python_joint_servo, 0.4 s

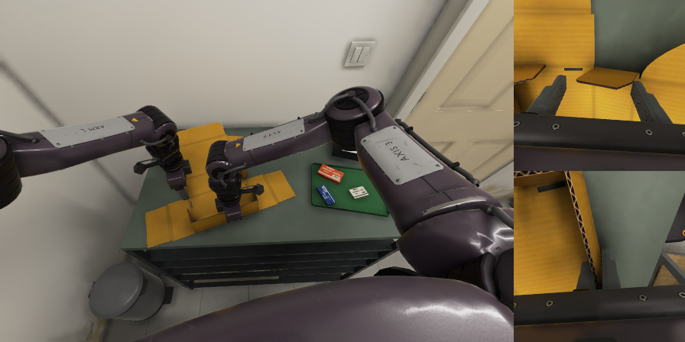R joints 85 13 -115 87 -64 -3 75, 442 -29 23, -1 0 -100, -100 1 1, 5. L joints 94 14 -121 67 -62 13 56, 578 114 72, 3 0 -100, 100 2 3, 81. Torso joints 826. Base. Head -16 52. Camera 127 -20 670, 59 -17 -79, -27 -96 0
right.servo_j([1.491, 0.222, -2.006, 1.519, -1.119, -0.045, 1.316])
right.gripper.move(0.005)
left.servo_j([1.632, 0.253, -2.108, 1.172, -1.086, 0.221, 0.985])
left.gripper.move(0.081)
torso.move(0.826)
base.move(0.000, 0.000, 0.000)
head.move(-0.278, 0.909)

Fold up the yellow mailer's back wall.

right.servo_j([1.480, 0.217, -2.017, 1.510, -1.104, -0.061, 1.304])
right.gripper.move(0.000)
left.servo_j([1.664, 0.347, -2.062, 1.398, -1.130, 0.157, 1.080])
left.gripper.move(0.080)
torso.move(0.825)
